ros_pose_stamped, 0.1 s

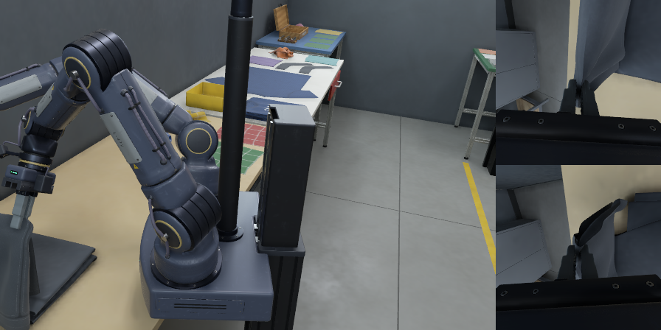R 626 44 1041, 17 47 -86, -29 -81 -50, 7. L 429 116 1041, 17 48 -86, -29 -81 -51, 6. Base. Camera 22 1027 1633, -8 -90 -42, -100 5 8
right_pose: {position: {x: 0.6263, y: 0.0438, z: 1.0409}, orientation: {x: -0.951, y: 0.166, z: -0.046, w: 0.257}}
right_gripper: {position: 0.0073}
left_pose: {position: {x: 0.4292, y: 0.1160, z: 1.0412}, orientation: {x: -0.950, y: 0.167, z: -0.046, w: 0.258}}
left_gripper: {position: 0.0063}
base: {forward: 0.0000, left: 0.0000, turn_left: 0.000}

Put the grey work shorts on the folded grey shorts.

right_pose: {position: {x: 0.6219, y: 0.0312, z: 1.0299}, orientation: {x: -0.948, y: 0.166, z: -0.047, w: 0.268}}
right_gripper: {position: 0.0051}
left_pose: {position: {x: 0.4240, y: 0.1036, z: 1.0296}, orientation: {x: -0.949, y: 0.166, z: -0.048, w: 0.265}}
left_gripper: {position: 0.0038}
base: {forward: 0.0000, left: 0.0001, turn_left: 0.000}
